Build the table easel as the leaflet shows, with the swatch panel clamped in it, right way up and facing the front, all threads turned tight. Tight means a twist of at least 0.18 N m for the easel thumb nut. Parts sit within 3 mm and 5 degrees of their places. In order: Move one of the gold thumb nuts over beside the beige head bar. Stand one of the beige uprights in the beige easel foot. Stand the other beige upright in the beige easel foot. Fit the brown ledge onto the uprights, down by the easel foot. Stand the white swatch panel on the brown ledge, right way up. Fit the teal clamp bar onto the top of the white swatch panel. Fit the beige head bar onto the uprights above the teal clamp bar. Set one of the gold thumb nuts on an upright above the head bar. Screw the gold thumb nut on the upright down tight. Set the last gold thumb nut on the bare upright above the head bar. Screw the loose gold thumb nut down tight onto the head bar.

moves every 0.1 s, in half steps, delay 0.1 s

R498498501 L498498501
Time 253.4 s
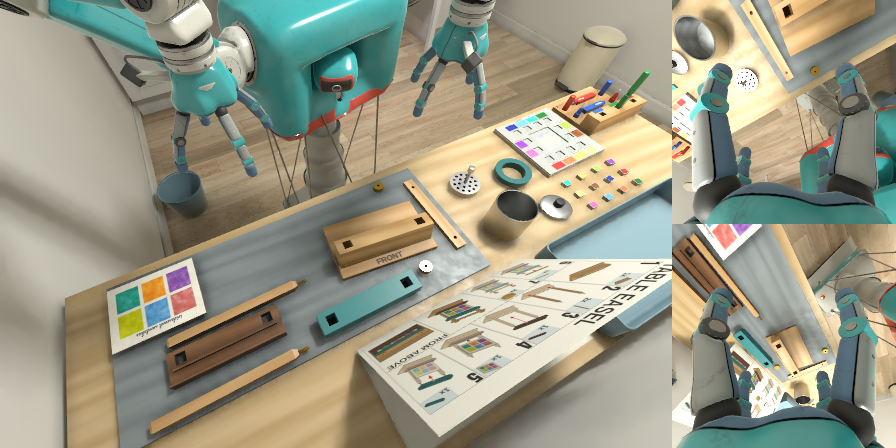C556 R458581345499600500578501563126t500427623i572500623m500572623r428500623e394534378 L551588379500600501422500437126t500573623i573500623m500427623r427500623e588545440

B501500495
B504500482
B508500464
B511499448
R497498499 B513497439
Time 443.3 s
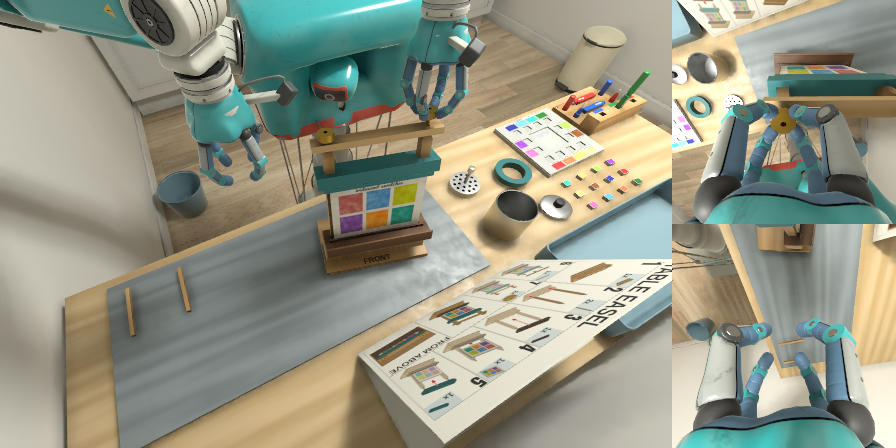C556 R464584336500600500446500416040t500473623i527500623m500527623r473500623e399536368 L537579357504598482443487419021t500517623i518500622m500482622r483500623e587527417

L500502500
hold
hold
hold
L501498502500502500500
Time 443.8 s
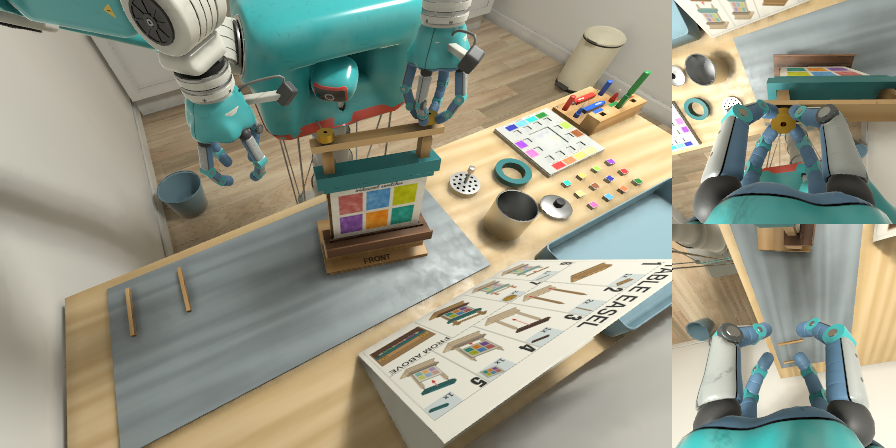C556 R464584336500600500446500416040t500473623i527500623m500527623r473500623e399536368 L537581356503598481443486419021t500517623i518500622m500482622r483500623e588527417

L501500502499506498500
L503500501501514496500
L503502501502526493500
L503502501502560489500
L501502502504592482500e513516489
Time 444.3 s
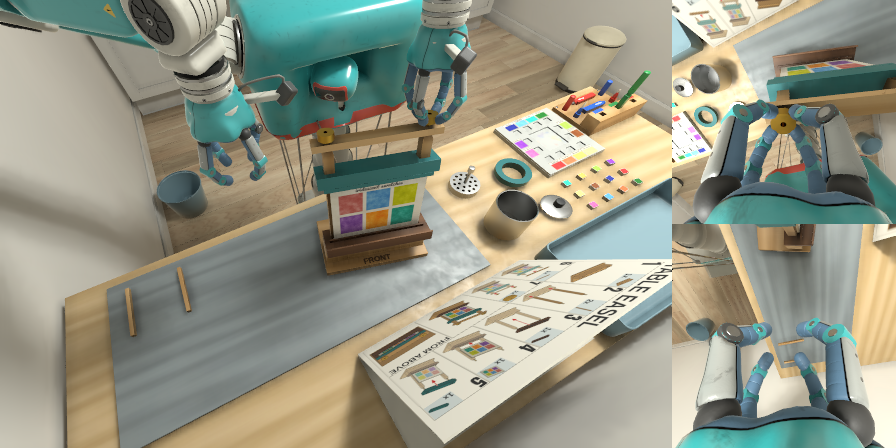C556 R463584336500600500446500416040t500473623i527500623m500527623r473500623e399536368 L538581356504598481430489430021t500517623i518500622m500482622r483500623e588528416

L501502502503606480500
L500502500504610477500
L502502499504610477500
L502502499504610477500e509520488
L501502502504610477500
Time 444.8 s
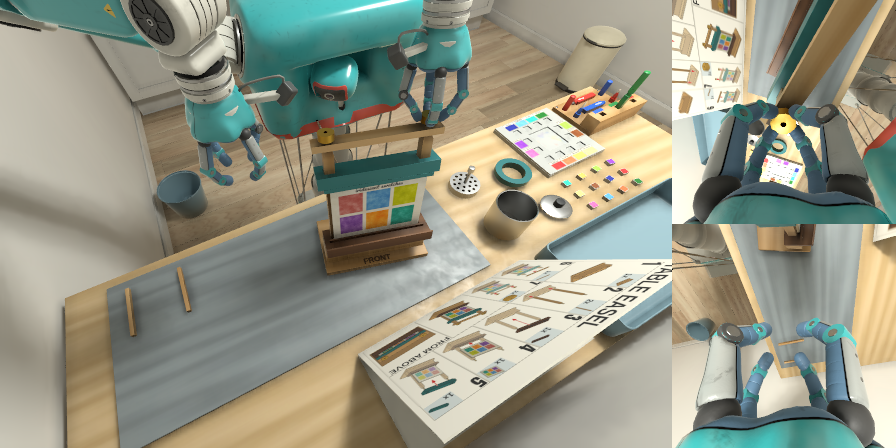C556 R463584336500600500446500416040t500473623i527500623m500527623r473500623e399535368 L538581356503598481402507520021t500517623i518500622m500482622r483500623e591533413

L500502500503610478500
L500502500505610479500
L500502500504610477500e505518490
L500502500504610477500
L500502500504610477500
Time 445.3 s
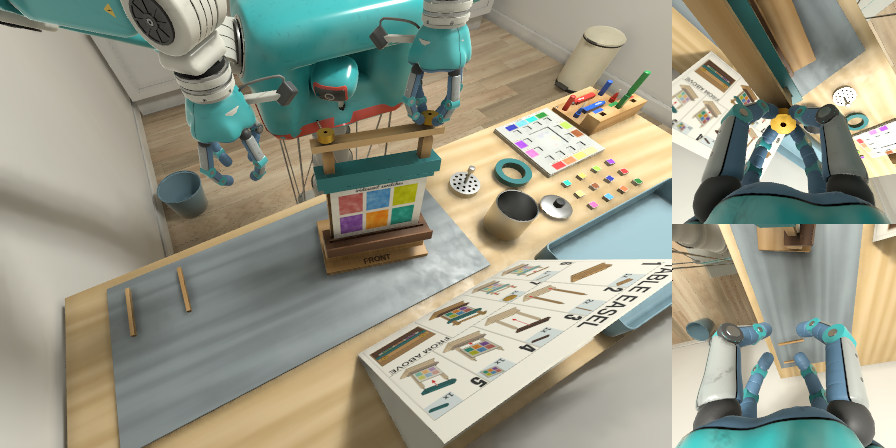C556 R464584336500600500446500416040t500473623i527500623m500527623r473500623e399536368 L538581356504598481468519593021t500517623i518500622m500482622r483500623e593538410

L500500500505610479500
L500500500503610480500e505516492
L500502500503610478500
L501502502503604478500
L501500502503566486500
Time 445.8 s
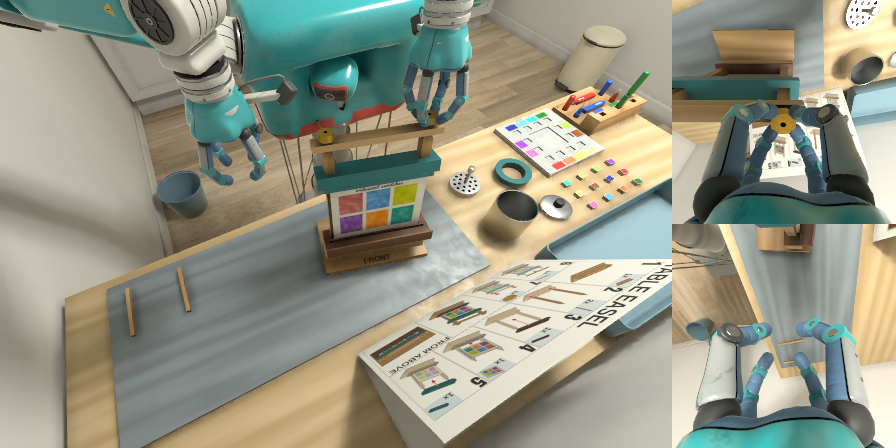C556 R464584336500600500446500416040t500473623i527500623m500527623r473500623e399536368 L538581356503598481565512575021t500517623i518500622m500482622r483500623e594543407

L500500500
L500500500500504500500
hold
Lt500493497i492501497m500509496r509501496
L501502502500498500500t500498499i497500499m500503499r503500499
L499500503500494500500t500501500i501500500m500499500r499500500
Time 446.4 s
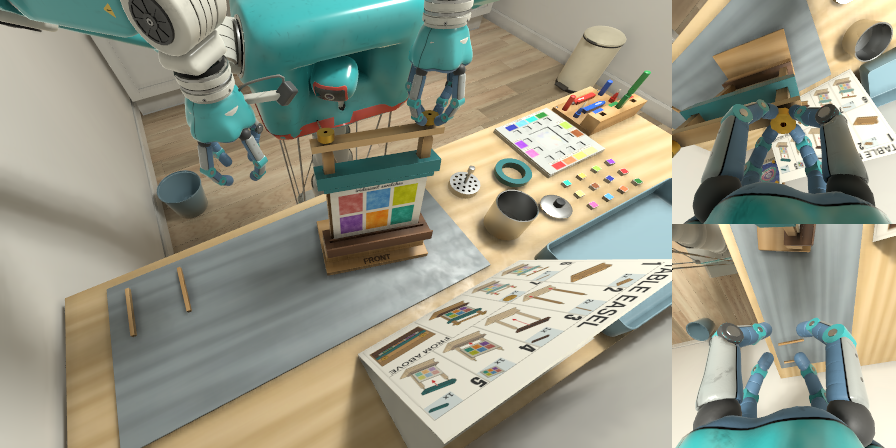C556 R464584336500600500446500416040t500473623i527500623m500527623r473500623e399536368 L538581356503598481579509561021t500517623i518500622m500482622r483500623e594544407

L499500503499486503500t500502500i502500500m500498500r498500500
L501500502500472506500t500503500i503500500m500497500r497500500
L501498502498438513500t500504500i504500500m500496500r496500500
L499496503496406518500t500506500i506500500m500494500r494500500e497482510
L499496503495390521500
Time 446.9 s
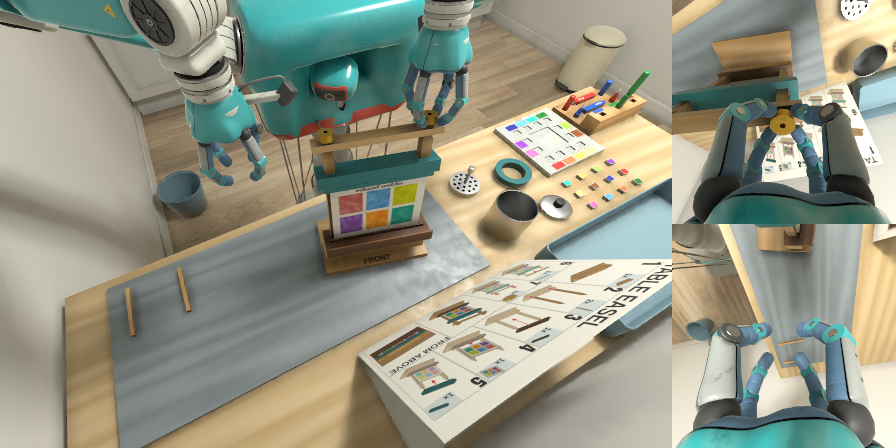C556 R464584336500600500446500416040t500473623i527500623m500527623r473500623e399536368 L538581356503598482560513579028t500520623i521500622m500478623r480500623e594543407

L499496503496388523500i503500500m500498500r497500500
L501498502496388523500i501500501
L501498502496386523500m500500501e494478513
L498498501496386523500
L497496503496388523500
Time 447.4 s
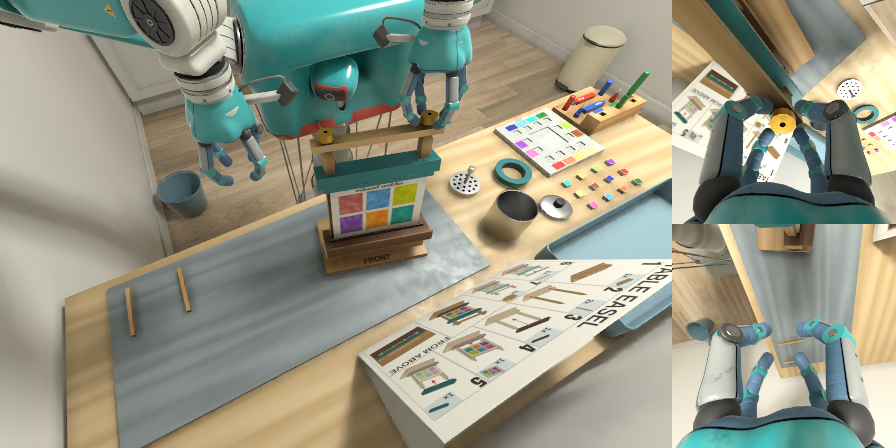C556 R464584336500600500446500416040t500473623i527500623m500527623r473500623e399536368 L538581356504598481459519589036t500525623i525500623m500475623r475500623e593538410

L499498503496388523500
L501498502496386523500e492478513
L501498502497386522500
L499496503496388523500
L499498503496388523500
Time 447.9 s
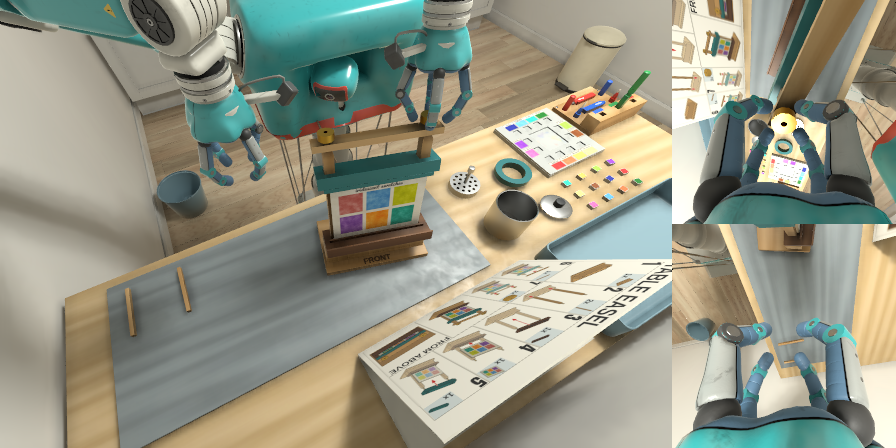C556 R464584336500600500446500416040t500473623i527500623m500527623r473500623e399536368 L538581356504598481400505507037t500525623i525500623m500474623r475500623e591533413

L498498501496386523500e486476516
L498496501496386523500
L499496503496386523500
L501498502497388522500
L501498502497388522500e481476518
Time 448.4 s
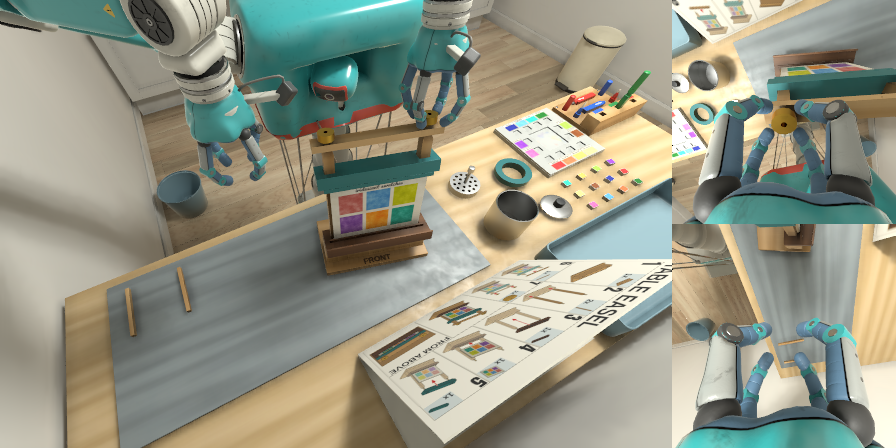C556 R463584336500600500446500416040t500473623i527500623m500527623r473500623e399536368 L538581356503598481446486417037t500525623i525500623m500474623r475500623e588527417

L499498503496386523500
L497496503495386521500
L499498503497388520500
L500498500496388523500
L500498500496386523500e471476521
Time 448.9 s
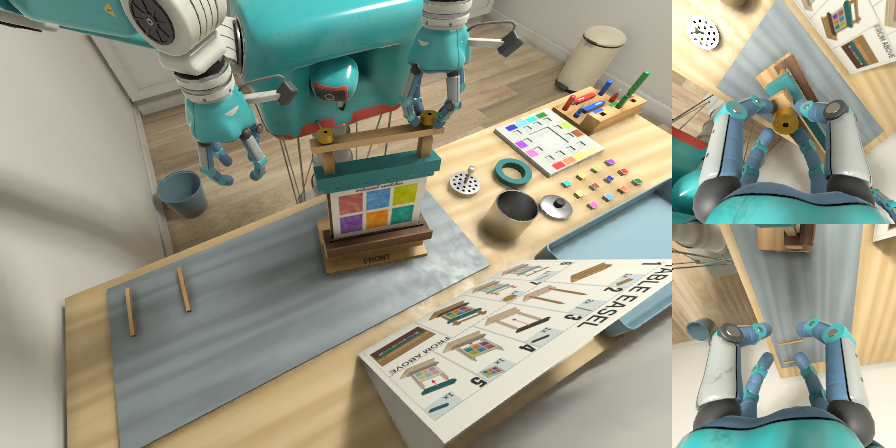C556 R464584336500600500446500416040t500473623i527500623m500527623r473500623e399536368 L538581357504598481548482414037t500525623i525500623m500474623r475500623e583521421

L499496503497386522500
L497496503497388520500
L501498502495388521500
L501498502496386523500
L499498503497394520500
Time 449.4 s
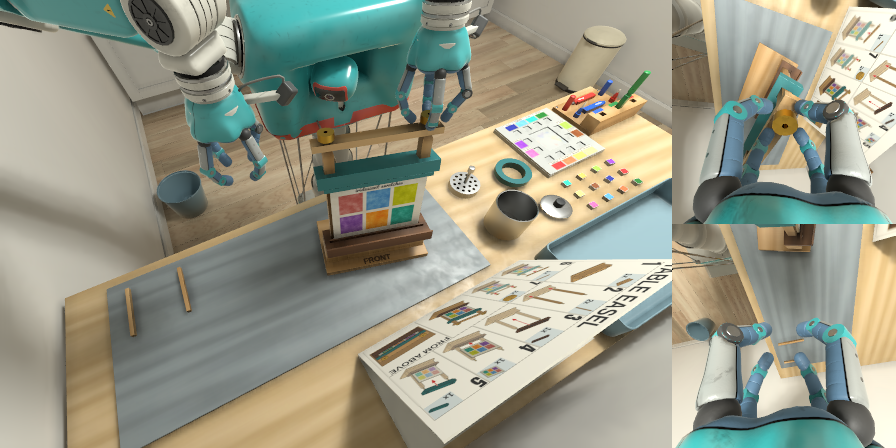C556 R464584336500600500446500416040t500473623i527500623m500527623r473500623e399536368 L538581356504598481600496502037t500525623i525500623m500474624r475500623e575515427

L498496501498434513500
L500496500498476505500
hold
hold
L499498503502504499500t500496500i495500500m500505500r504500500
